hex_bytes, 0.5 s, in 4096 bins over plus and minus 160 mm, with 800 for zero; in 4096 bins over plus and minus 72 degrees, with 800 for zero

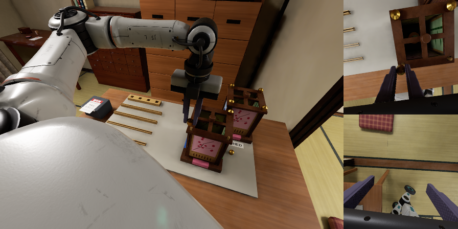R 632 121 -268, 0 100 0, -38 0 -92, 128. L 64 354 333, -1 100 0, 95 1 -33, 21. Base. Head 46 45. Camera 622, 0 70 71, 100 0 0

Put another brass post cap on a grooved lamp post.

800800800800800800000808849860800800800FFF800800800800800
